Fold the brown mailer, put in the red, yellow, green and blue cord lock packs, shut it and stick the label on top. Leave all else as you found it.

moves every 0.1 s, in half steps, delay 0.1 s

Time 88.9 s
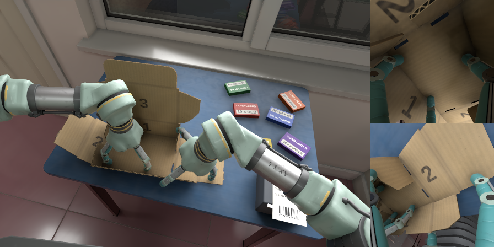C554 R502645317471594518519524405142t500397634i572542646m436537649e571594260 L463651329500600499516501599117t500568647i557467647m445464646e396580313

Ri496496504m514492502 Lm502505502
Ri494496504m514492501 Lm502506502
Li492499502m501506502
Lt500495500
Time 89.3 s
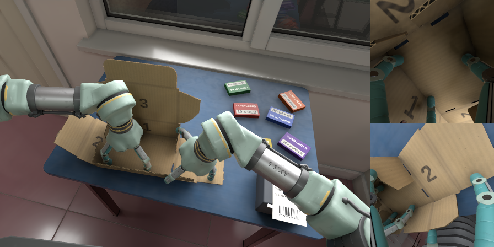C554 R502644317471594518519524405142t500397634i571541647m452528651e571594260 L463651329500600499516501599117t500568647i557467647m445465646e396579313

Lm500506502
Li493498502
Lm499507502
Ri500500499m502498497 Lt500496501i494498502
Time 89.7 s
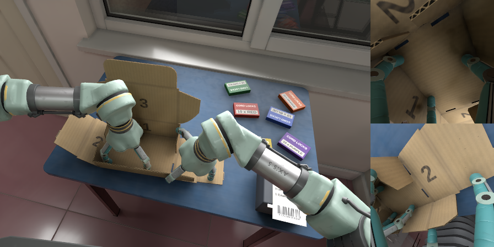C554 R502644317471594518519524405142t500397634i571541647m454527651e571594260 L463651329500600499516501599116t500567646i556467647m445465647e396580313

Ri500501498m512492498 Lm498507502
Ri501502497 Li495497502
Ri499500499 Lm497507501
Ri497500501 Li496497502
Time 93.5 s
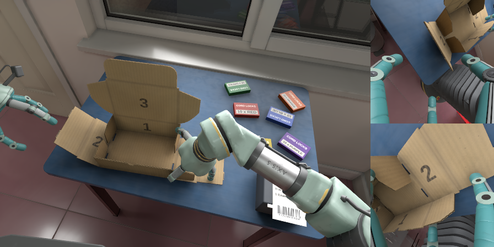C554 R502645316472594517520523405137t500395633i572540647m464523650e571594260 L403626337556582496581444483119t500567646i559466647m442466647e324574288

hold
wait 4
L504498501
L508500502
hold
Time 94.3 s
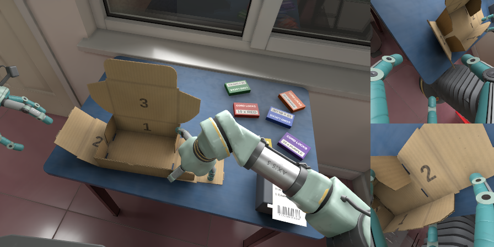C554 R502645316472594517520523405137t500395633i572540647m464523650e571594260 L401627337559581495579441484119t500567646i559466647m442466647e322576286

hold
hold
hold
L508508500499500498500t500493500i494503500m505503500
L513518499496500493500t500488500i490506500m510506500
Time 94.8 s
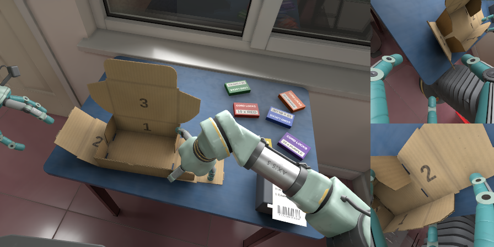C554 R502645316472594517520523405137t500395633i572540647m464523650e571594260 L402627337559581495579441484118t500567646i558466647m442466647e323576286

L516528500494500490500t500489500i490506500m510506500
L516530500495500488500t500493500i490506500m510506500
L516532500495500486500i490506500m510506500
L516532500495500486500t500497500i489506499m510506499
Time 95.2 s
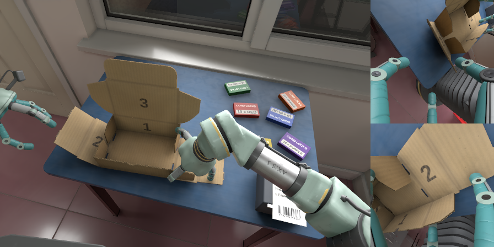C554 R502645316472594517520523405137t500395633i571540647m464523650e571594260 L404631337563577493576437485092t500554647i546473647m454473647e323579287

L517532498493500486500t500495500i490506495m510506495
L519532499495500486500t500492500i491505493m509505493
L519532499495500486500t500490498
L519534499495500486500t500488493
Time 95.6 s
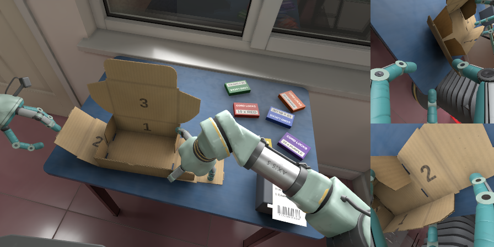C554 R502645316472594517520523405137t500395633i571540647m464523650e571594260 L406636337569572491571430487068t500548646i534480641m466480641e324584287

L519534499493500488500t500492499i491505496m509505496
L521532499493500488500t500491501i487507495m513508495
L525520499494500490500t500492501i488507495m512507495
L536506495498500493500t500500495i506497502m494496502
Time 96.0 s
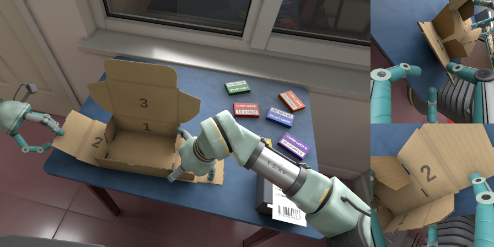C554 R502645316472594517520523405137t500395633i571540647m464523650e571594260 L409641337574566488565425489044t500536644i524486636m476486636e325589288

L551482495502500501500
L564462493506500508500m490494503
L573450491510500515500i505497501
L580448489513500520500
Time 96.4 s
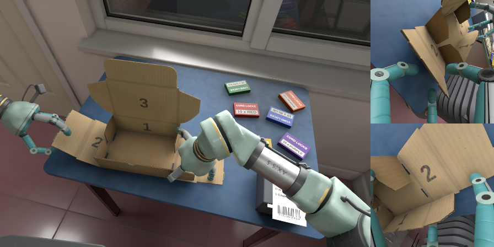C554 R502645316472594517520523405137t500395633i572540647m464523650e571594260 L417639336574566489565425489057t500537639i531482639m469481639e327590290

L582456487515498523500t500500499e545444541
L587466486515498523500e552446543
L589478487515498521500t500501500e558450545
L586490488514498518500
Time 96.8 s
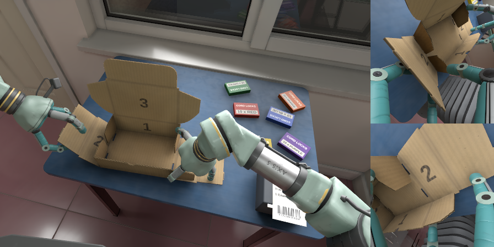C554 R502645316472594517520523405137t500395633i571540647m464523650e571594260 L429632334566575495574435484059t500537638i533481639m468481639e333582296

L580504489513498520500t500500501
L569516490514496525500
L555524490512496539500
L539534492513494553500
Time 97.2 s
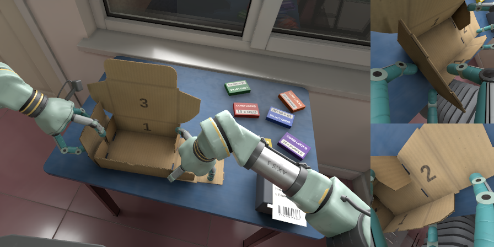C554 R502645316472594517520523405137t500395633i572540647m464523650e571594260 L441633332556583502581445480058t500537639i533481639m468484637e344576302

L524548494510492561500m499496503
L515558498511490559500m498495503
L509566498508492554500m496493506
L509574498508494548500m494491509
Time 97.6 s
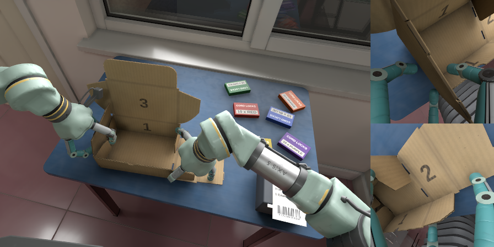C554 R502645316472594517520523405137t500395633i572540647m464522650e571594260 L444637331529596508595473481054t500537639i533481639m472488631e360565308

L505578497506494539500m491488513
Ri499502500 L503582497506496531500
Ri498504498m504497499 L496554493504496522500m493493506
Ri499504498 L490538491504498516500t500499498m498499501
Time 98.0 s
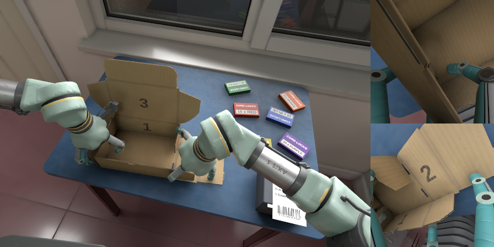C554 R502645317472594517520523405137t500395633i571541647m464522650e571594260 L443649331506599511599496484065t500537639i533477639m464476643e377564312

Ri499504498 L492524492i499505500m503504497
Ri498503500 Li499506500m505506496
Ri497502502 L498510493499502502500t500501500i498507500
Ri494500504 Li498507500
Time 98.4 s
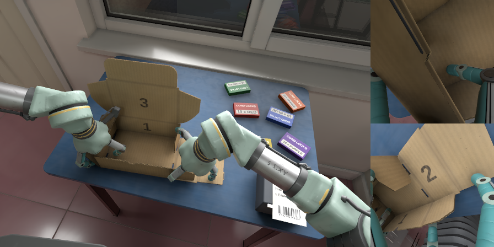C554 R502645317471594517520524405137t500395633i572542645m465522650e571594260 L442651330502599512599500486061t500537638i535478639m467480640e378564312

Lt500501501i497507500
Lt500501501i496507500m500501499
L502498494
L499480496t500500501i495507500
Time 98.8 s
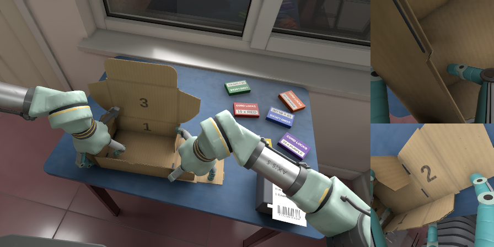C554 R502645317472594517521523405136t500395633i571541647m465522650e571594260 L442651330501599512599500486061t500538639i535480639m467481639e378564312

L495458496
L492438500
L489418503501504496500
L484404506500504494500i499503499
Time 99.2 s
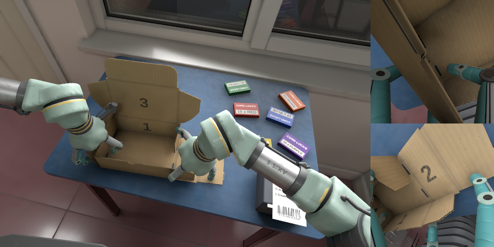C554 R502645317472594517521523405136t500395633i571541647m465522650e571594260 L441645330502599512599500485057t500538639i531484640m467481639e377561311

L472392511496504484500i500501499
L455384515492504475500i500500499
L433394519488504461500i501499499
L414418520483504448500i502497500
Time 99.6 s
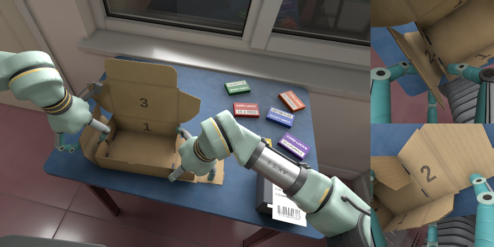C554 R502645317472594517520523405136t500395633i571541647m465522649e571594260 L435626332513599509598488483057t500538639i530485639m467481639e362552306

L405456522480506435500i502497500
L403498521480506428500i502497501
L412524520482504431500
L423536516484504438500
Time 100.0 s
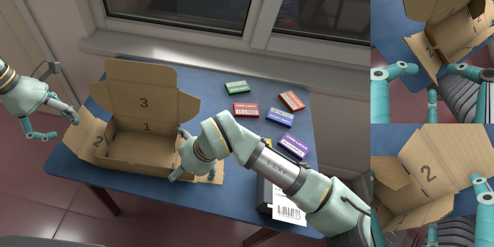C554 R502645317472594517521523405136t500395633i571541647m465522649e571594260 L423621335544590499588457483059t500538639i532482639m467481639e341560299

L440532515487502449500
L458526511490502460500
L475516508495502474500
L489508503
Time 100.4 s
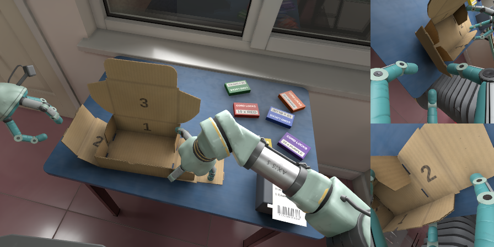C554 R502645317472594517521523405136t500395633i572541647m466522649e571594260 L413625337567574492572432486059t500538640i533482639m467481639e327576291

hold
L501500498498500499500
L502500499
hold
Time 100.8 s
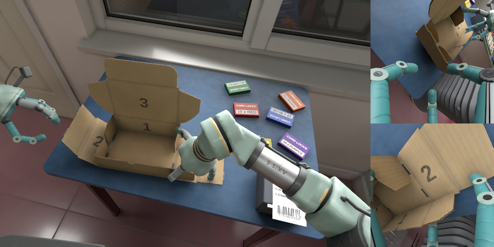C554 R502645317472594517521523405136t500395633i571541647m466522649e571594260 L412626337570571491569429486059t500538640i533482639m467481639e326579289

L504502501
R500532492490500514500 L506514500501500498500
R500532492489498516500 L510532501499500496500
R500530492487496519500 L515556500499500489500e505534504
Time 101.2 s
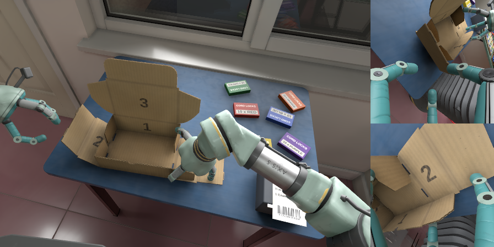C554 R502645317472594517521523405136t500395633i572541647m466522649e571594260 L413627337570570491569429486059t500538640i533482639m467481639e326579289

R501530490487496519500i499500500 L521570499497500487500
Rm503497499 L535558495499500487500
Ri498499500m505496499 L547534494501500490500
Ri496499501m506495498 L560504492504500495500
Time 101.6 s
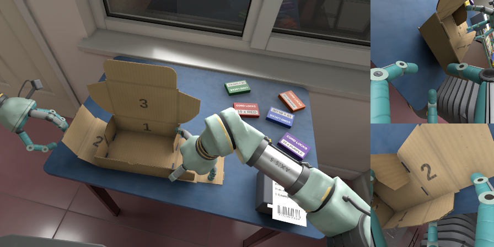C554 R502644316468594513522521405135t500395633i573541646m467521649e572594260 L417637336575565490564424487059t500538640i533482639m467481639e327586290

R502532492i494500502m506495498 L567486489507500498500
Ri491500503 L569480490509500498500
Ri490501505 L571478490509500498500
L573486489509500498500
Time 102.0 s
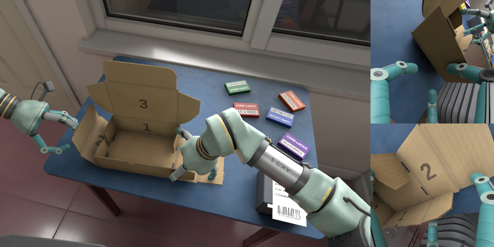C554 R502644316468594513522521405133t500395633i572540645m469519648e572594259 L426635335576564492563424484059t500538639i533482639m467481639e330587292

L573490489508500500500
L571500490508500500500
L565508491508500502500
L554514492506498508500
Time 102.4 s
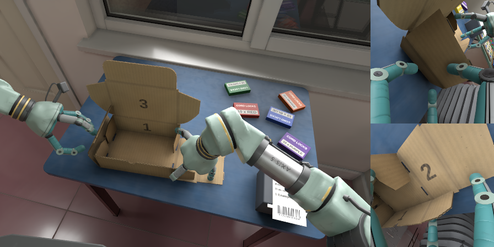C554 R502644316468594513523521405132t500395633i571541648m470519648e572594260 L437634334577564495562424481059t500538639i533482639m467481639e335586296

L543516493507496519500t500500499
L533516494507494537500
L524516494509494552500
L518514495509492565500e594388544
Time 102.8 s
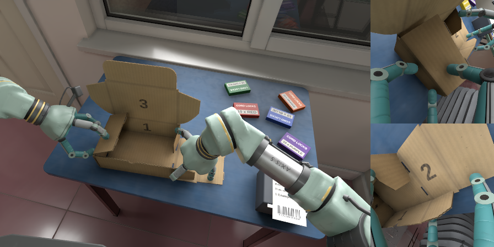C554 R502644316468594513523521405132t500395633i571541648m470519648e572594260 L443637333569572499571432480059t500537638i533482639m467481639e341583300

L514516493512490570500t500501501e613382541
L512518495512490570500e625394536
L509522496511490565500
L505526497510492556500t500500501
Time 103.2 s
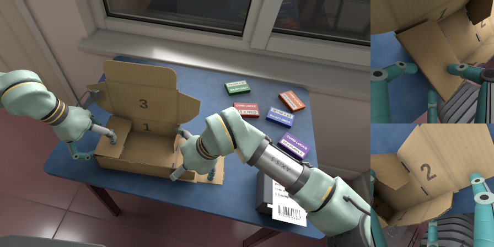C554 R502644316468594513523521405132t500395633i571541648m470519648e572594260 L444640332539592506591463480060t500538639i533481639m467481639e356565307

L503528497506492547500t500500501
L499532496505494536500
L498534493502496530500
L496536491502498523500
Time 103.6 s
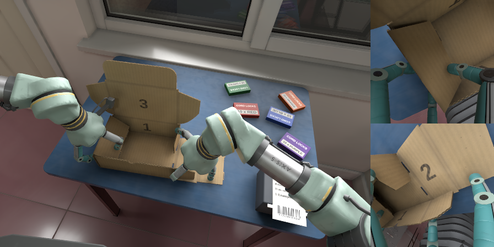C554 R503644316468594513523521405132t500395633i571540648m470519648e572594260 L444646331513599511598489484060t500538639i533481639m467481639e375557310

L494534490501498519500
L492532492502498515500
L491526494501498511500t500499500
hold
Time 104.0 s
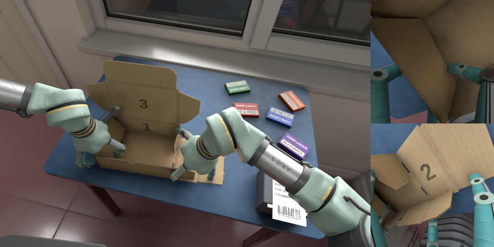C554 R503644316468594513523521405132t500395633i571540648m470519648e572594260 L443650330504599512599498485060t500538640i533481639m467481639e380558311

L497508497501500504500
hold
L498502499t500498500
Lt500497500
